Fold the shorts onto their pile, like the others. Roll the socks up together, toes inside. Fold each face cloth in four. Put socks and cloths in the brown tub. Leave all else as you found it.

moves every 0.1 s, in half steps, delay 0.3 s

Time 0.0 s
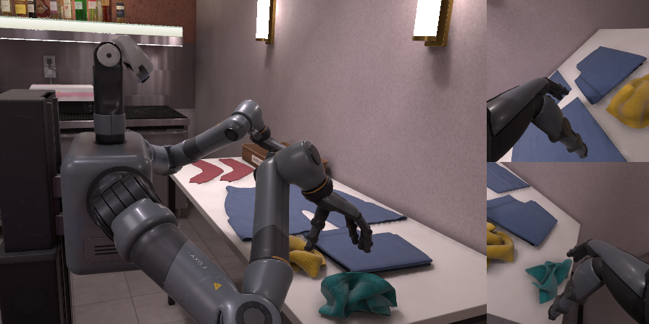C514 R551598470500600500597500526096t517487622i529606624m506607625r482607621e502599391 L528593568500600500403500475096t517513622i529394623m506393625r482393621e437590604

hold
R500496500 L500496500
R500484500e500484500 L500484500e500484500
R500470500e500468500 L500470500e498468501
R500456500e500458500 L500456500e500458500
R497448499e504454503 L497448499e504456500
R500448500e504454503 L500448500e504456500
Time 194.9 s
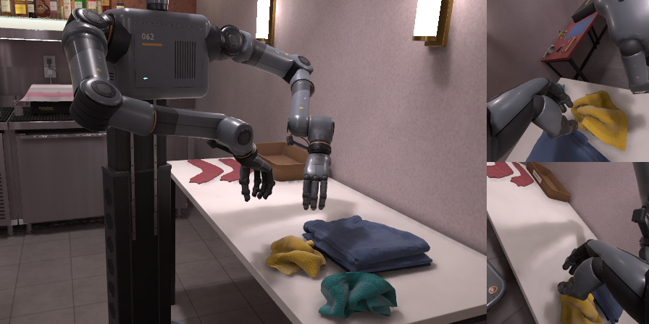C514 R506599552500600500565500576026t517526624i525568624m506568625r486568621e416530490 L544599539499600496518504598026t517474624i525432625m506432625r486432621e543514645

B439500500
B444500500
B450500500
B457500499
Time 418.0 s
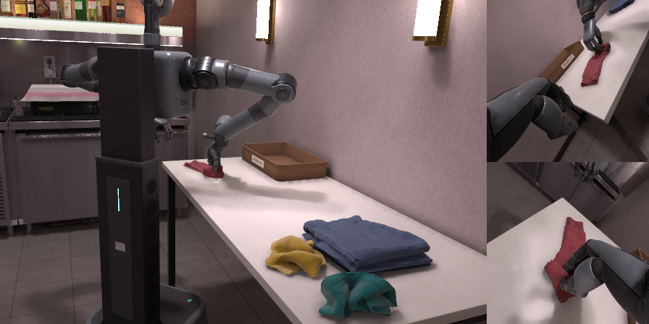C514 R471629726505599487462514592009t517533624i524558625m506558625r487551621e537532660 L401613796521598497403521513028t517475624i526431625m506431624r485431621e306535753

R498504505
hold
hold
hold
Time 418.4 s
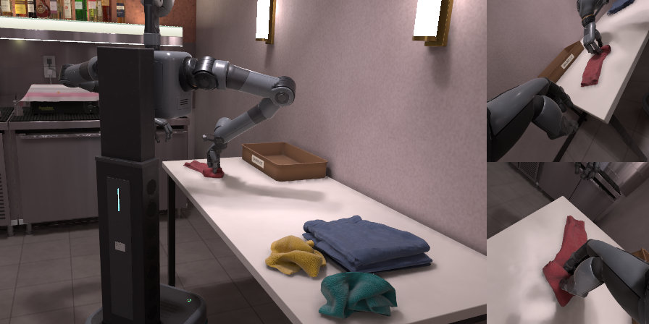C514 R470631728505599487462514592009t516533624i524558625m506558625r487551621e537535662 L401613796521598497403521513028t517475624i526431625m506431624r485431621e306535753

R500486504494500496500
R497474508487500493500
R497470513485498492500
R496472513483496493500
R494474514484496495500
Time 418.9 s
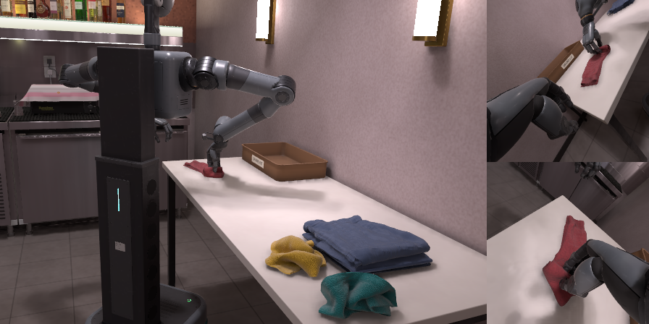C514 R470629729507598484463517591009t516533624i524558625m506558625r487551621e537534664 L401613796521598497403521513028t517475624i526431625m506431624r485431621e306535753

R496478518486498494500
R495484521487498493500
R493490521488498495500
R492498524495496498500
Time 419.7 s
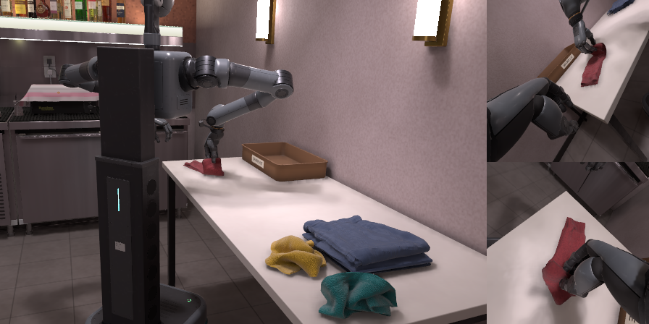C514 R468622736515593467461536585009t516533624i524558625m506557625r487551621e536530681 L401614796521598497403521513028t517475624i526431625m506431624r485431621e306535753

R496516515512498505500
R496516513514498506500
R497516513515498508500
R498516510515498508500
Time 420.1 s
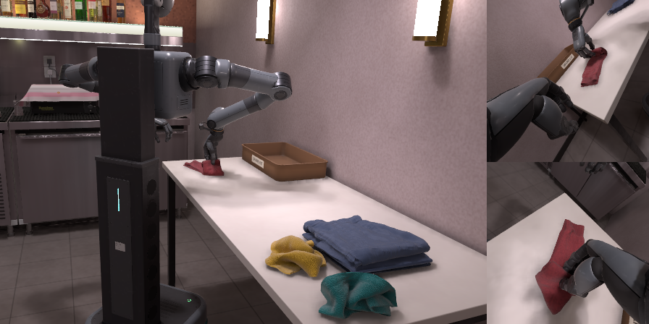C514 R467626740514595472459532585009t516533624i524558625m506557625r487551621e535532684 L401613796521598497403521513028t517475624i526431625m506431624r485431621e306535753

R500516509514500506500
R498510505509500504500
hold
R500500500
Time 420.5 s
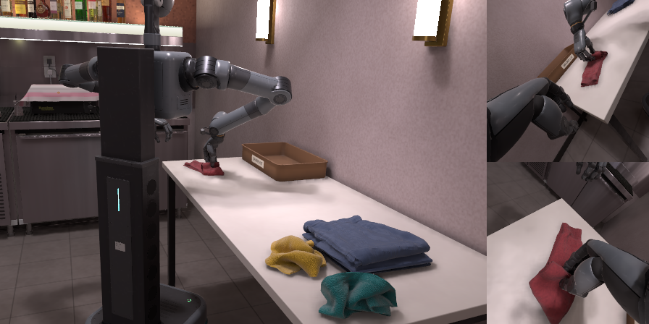C514 R466629743509598482456520587009t517533624i524558625m506558625r487551621e535536681 L401613796521598497403521513028t517475624i526431625m506431624r485431621e306535753

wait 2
R503500492497500499500
R505500484497502499500
R504500480497502499500
R504500480495502498500
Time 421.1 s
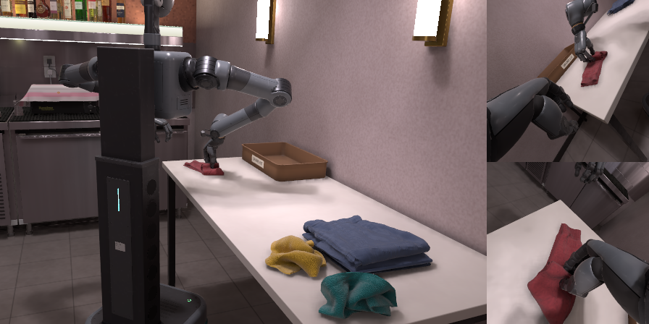C514 R466630744508599485456517588009t517533624i524558625m506558625r487551621e535538679 L401613796521598497403521513028t517475624i526431625m506431624r485431621e306535753

R505500479495502498500
R506500481495502498500
R505500479497504499500
R505500479500504500500
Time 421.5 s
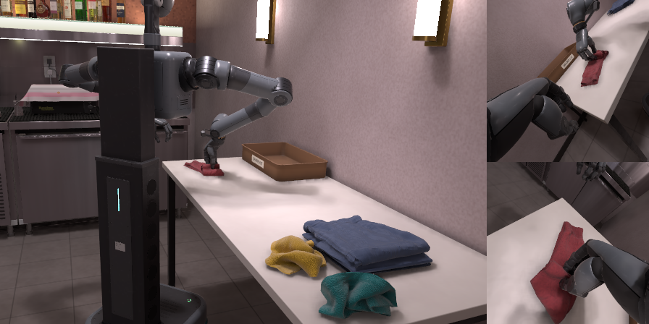C514 R467630740509598482457520588009t517533624i524558625m506558625r487551621e536537677 L401613796521598497403521513028t517475624i526431625m506431624r485431621e306535753

R504500478
R506500477503504501500
R506500477
R505500479503504501500
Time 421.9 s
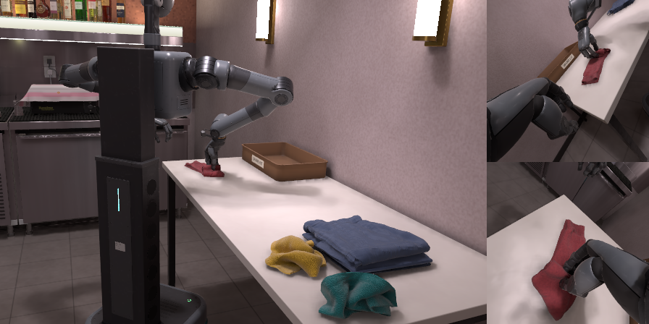C514 R468630736509598480459522588009t517533624i524558625m506558625r487551621e536536674 L401614796521598497403521513028t517475624i526431625m506431624r485431621e306535753

R505502484503504501500
R504502487503504501500
R502504490506502504500
R503506492509500504500
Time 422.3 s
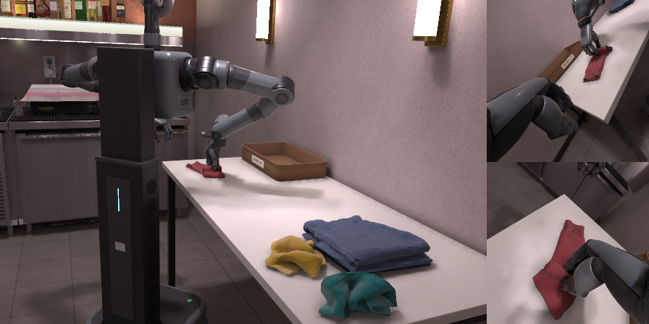C514 R470630731508598482461520590009t517533624i524558625m506558625r487551621e537535668 L401613796521598497403521513028t517475624i526431625m506431624r485431621e306535753

R503504496506500504500
hold
hold
L532504479501514502500t500502500i500498500m500498500r500498500
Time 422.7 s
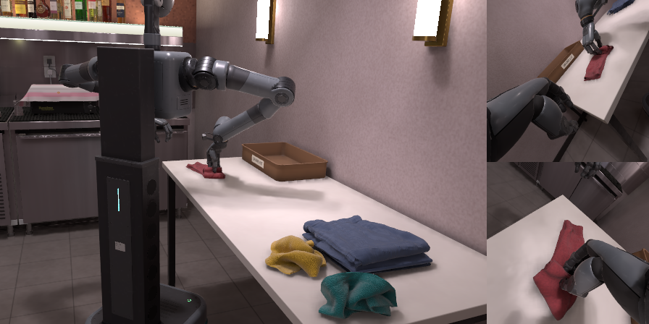C514 R470631729506599485463516591009t517533624i524558625m506558625r487551621e537535663 L401613796521598497403521513028t517475624i526431625m506431624r485431621e306535753

L565506456502528504500t500503500i500497500m500497500r500497500
L577508448503534505500t500503500i500497500m500497500r500497500
L573510450503534505500i500498500m500498500r500498500
L570512452502532504500t500503500i500497500m500497500r500497500
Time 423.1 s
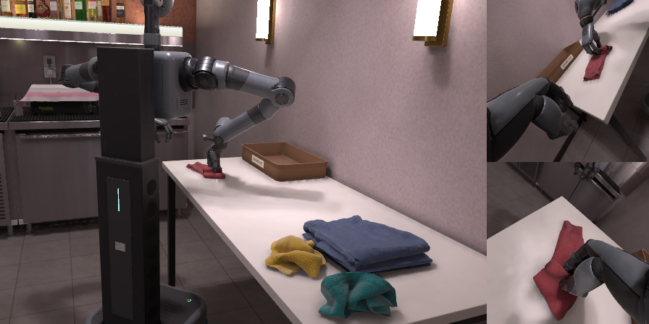C514 R470631729505599487462514592009t517533624i524558625m506558625r487551621e537535662 L404614795520598496404520517028t517476624i526431625m506431624r485431621e307537754

L564512454502532504500
L561514456502532504500t500504500i500497500m500496500r500497500e556530532
L559514457502532504500i500498500r500498500
L559516457502528504500
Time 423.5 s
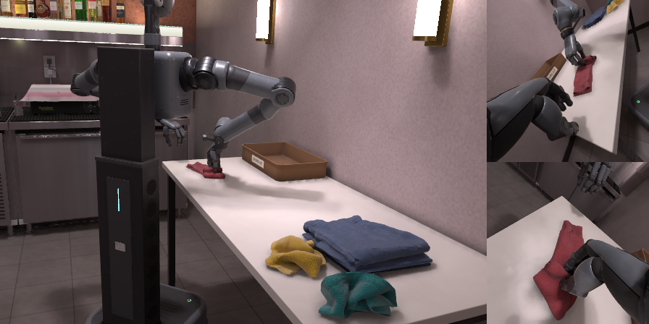C514 R470631729505599487462514592009t517533624i524558625m506558625r487551621e537535662 L420616784515599494410517541035t517479624i526428625m506427625r485427621e317546761

L559518452502524504500i500499500r500499500
L554522455504522503500
L549524460504522503500
L538524469504522503500
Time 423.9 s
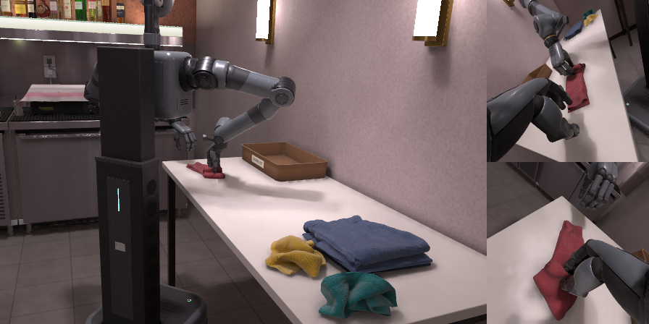C514 R470631729505599487462514592009t517533624i524558625m506558625r487551621e537535662 L433619774511599492422513561041t517482623i526425625m506424625r485424621e329553767

L527524478504520503500
L515524486504512503500
L509524491
L504524496
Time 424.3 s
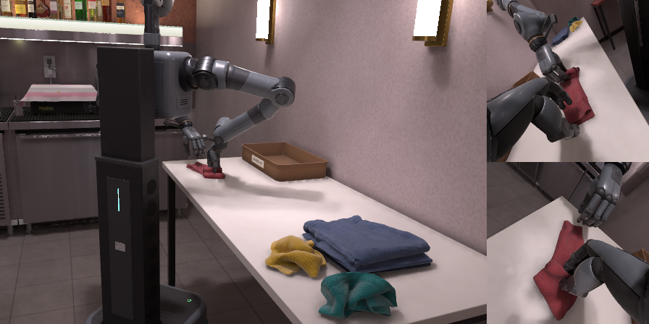C514 R470631729505599487462514592009t517533624i524558625m506558625r487551621e537535662 L443625765507600493433510574042t517482623i526424625m506424625r485424621e342559770

L501524497503498501500
L501516497
L501506497500500500500
L500500500
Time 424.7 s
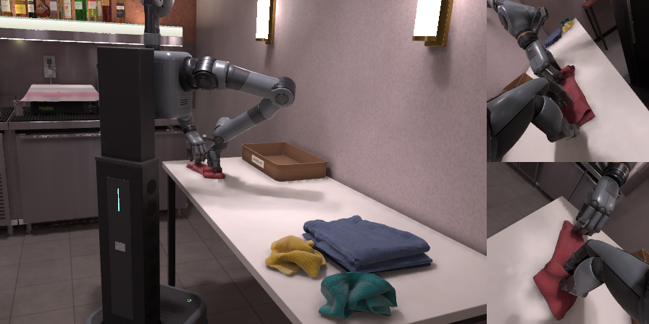C514 R470631729505599487462514592009t517533624i524558625m506558625r487551621e537535662 L445629763505600494438508578042t517482623i526424625m506424625r485424621e347562770

hold
hold
hold
L500500500
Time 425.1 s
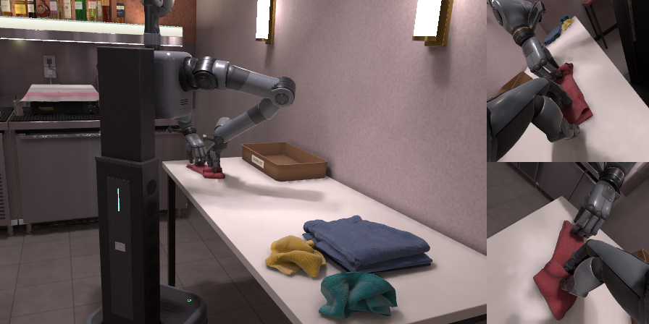C514 R470631729505599487462514592009t517533624i524558625m506558625r487551621e537535662 L446632763505600495437507577042t517482623i526424625m506424625r485424621e347562769

R499498498 L500504500
R499496498 L500506500
R500496500 L500504500
L500502500
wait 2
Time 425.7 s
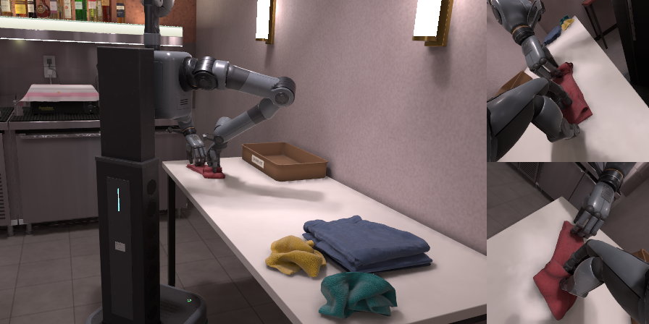C514 R470631729505599487462514592009t517533624i524558625m506558625r487551621e537535662 L446633763505600495437507577042t517482623i526424625m506424625r485424621e347563769

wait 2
L500502500
L500504500
L500506500
L500506500
L500506500
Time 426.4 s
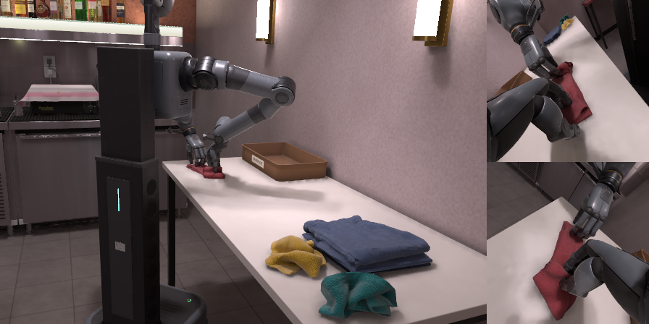C514 R470630729505599487462514592009t517533624i524558625m506558625r487551621e537535662 L446633763505600495437507577042t517482623i526424625m506424625r485424621e347563769

L499504498
L499504498
hold
L500504500
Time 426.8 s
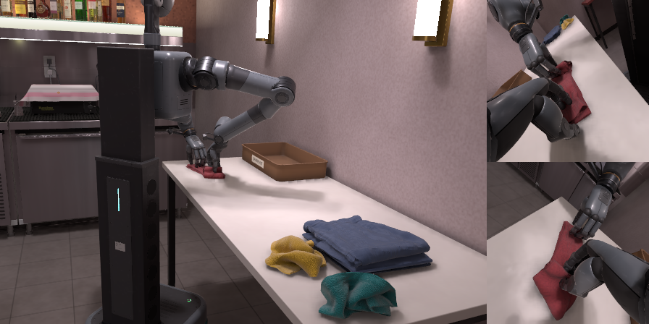C514 R470630729505599487462514592009t517533624i524558625m506558625r487551621e537535662 L446635763505600495437507577042t517482623i526424625m506424625r485424621e348563769

hold
Lm500501500
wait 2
L500504500501500502500
hold
L499504498502500504500
L499504498504500504500
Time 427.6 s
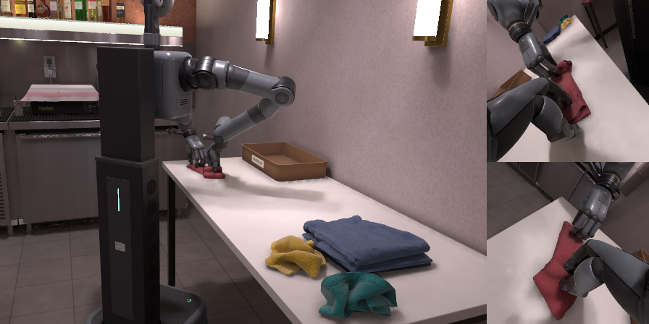C514 R470630729505599487462514592009t517533624i524558625m506558625r487551621e537535662 L446635763505600495437507577042t517482623i526424625m506424624r485424621e348563769

hold
L500504500
Lm500499500
Lm500499501
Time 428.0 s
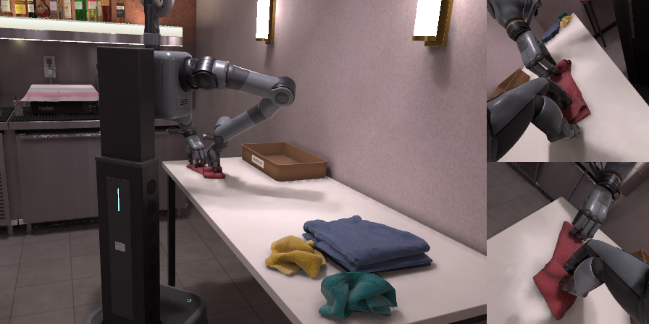C514 R470630729505599487462514592009t517533624i524558625m506558625r487551621e537535662 L446635763502600497437504578042t517482623i526424625m506424624r485424621e348563769

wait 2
Lt500498500i500501500m500501500r500505500
Lt501492499i500504499m500502499r501506500
Lt500499500i500501500m500501500r500504500
Lt500495500i500503500m500502500r500503500
Lt500501501i500501501r500499500
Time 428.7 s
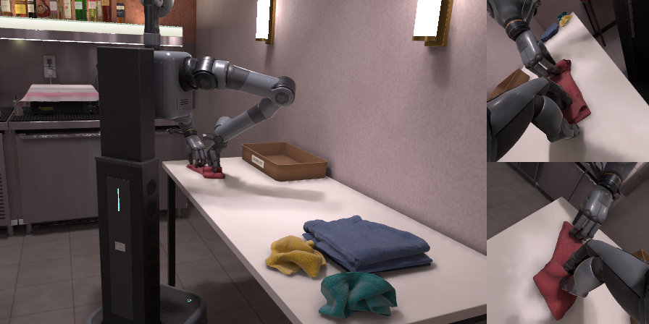C514 R470630729505599487462514592009t517533624i524558625m506558625r487551621e537535662 L446635763502600497437504578041t517482623i526425625m506425625r485425621e348563769

Lt500497500i500501500m500501500r500502500
Lt501490498i500506499m500503500r500502500
Lt501486497i499508499m500504500r500503500
Lt501484496i499510498m500506499
Lt501488497i499509498m500505499r500503500
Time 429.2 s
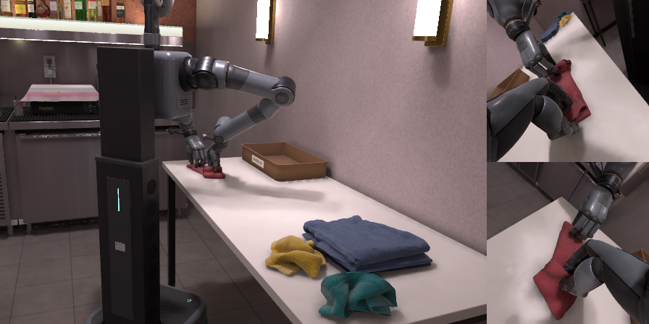C514 R470630729505599487462514592009t517533624i524558625m506558625r487551621e537535662 L446635763502600497437504578035t517477624i526426625m506426624r485429621e348563769

L498506501t501491497i499509498m500505499r500503500
Lt500496499i500505499r500504500
Lt500499500i500503500m500503500
Lt498513504i500494502m500497501r500499500
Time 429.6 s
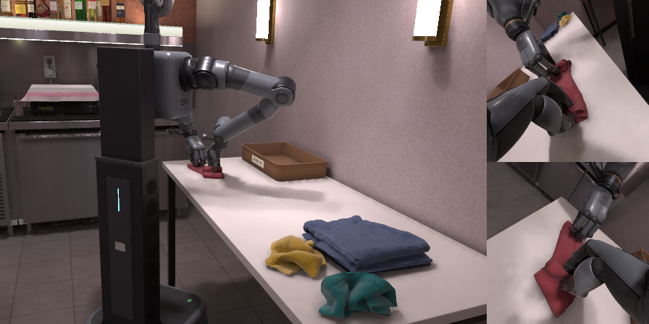C514 R470630729505599487462514592009t517533624i524558625m506558625r487551621e537535662 L446635763502600497437503578011t518461620i525435623m506432623r486433621e348563769

Lt499506503i500498501m500499501r500502500
Lt500499500i500502500m500501500
Lt501488497i500506499m500504500
Lt501487496i499507499
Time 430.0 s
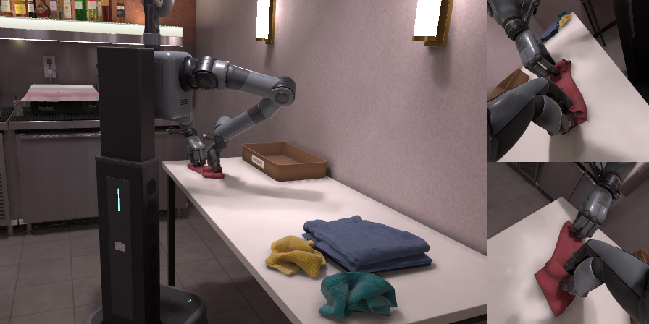C514 R470630729505599487462514592009t517533624i524558625m506558625r487551621e537535662 L446635763502600497437503578013t518464621i525436623m506433623r486435621e348563769

Lt499508503i500499502m500502502
Lt499507503i500497501m500498501r500502500
Lt500499500i500501500m500501500
Lt500505501i500498501m500502500r500499500
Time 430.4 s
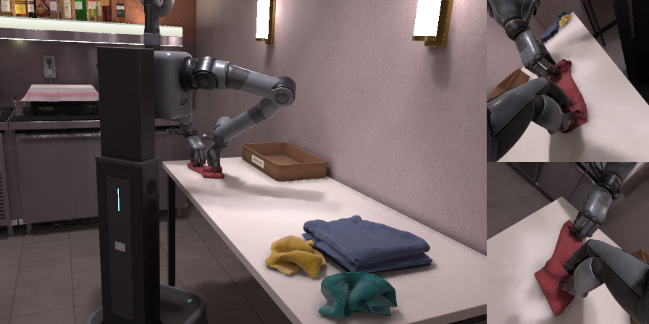C514 R470630729505599487462514592009t517533624i524558625m506558625r487551621e537535662 L446635762502600497437503578004t518458620i525439623m506436623r486437621e348563769

Lt500503501m500501501r500501500
L499504503t500499500i500499500m500500501r500502500
Lt500502500i500500501m500502500r500501500
Lt500498500i500501500m500501500r500503500
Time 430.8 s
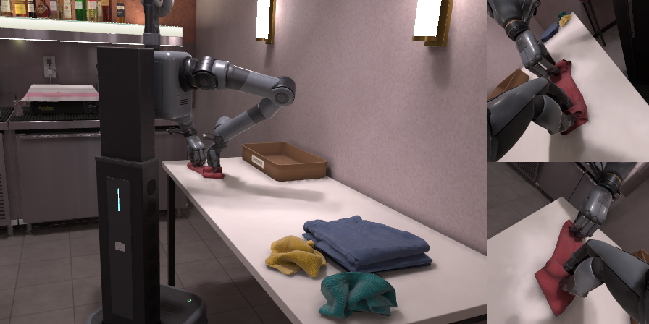C514 R470630729505599487462514592009t517533624i524558625m506558625r487551621e537535662 L446635762502600497437504578010t517464622i525439624m506436624r486438621e348563769

Lt500493498i500504499m500503499
Lt501486496i499507498m500504499
Lt500501501i500501501m500505500r500500499
Lt500501500i500501500m500501500r500501500
Lt501493497i500505498m500503499r500502500
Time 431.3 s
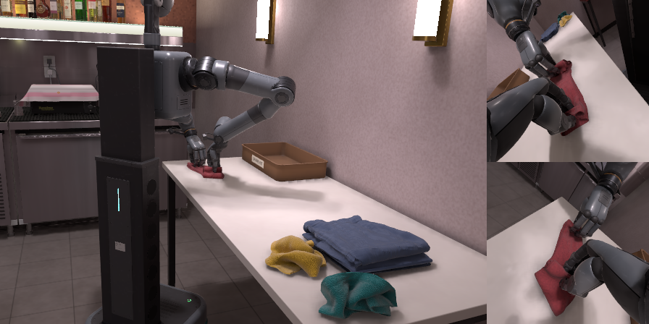C514 R470630729505599487462514592009t517533624i524558625m506558625r487551621e537535662 L446635763502600497437504578010t517464623i525440624m506436624r486441621e348563769

Lt502485495i499508497m500504498r500503500
L498504501t502484494i499509497m500505498
Lt502486495
hold
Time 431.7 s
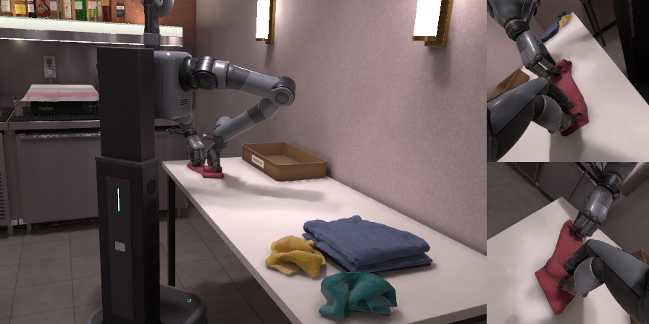C514 R470630729505599487462514592009t517533624i524558625m506558625r487551621e537535662 L446635763502600497437503578005t517461622i525442624m506439624r486442621e349563769

hold
hold
L498506501
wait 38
L497494504497500499500
L494486505496500497500
L494482505496500497500
